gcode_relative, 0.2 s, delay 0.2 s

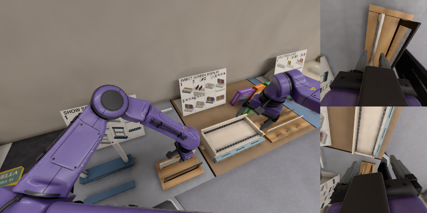R 465 -390 321, 0 0 -100, -64 -77 0, 94. L 354 -88 114, -4 8 -100, -91 -41 0, 36. Base. Camera 128 4 773, 66 4 -75, 6 -100 0

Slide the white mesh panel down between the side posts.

T2 G91 G1 X0.0 Y0.1 Z-0.3
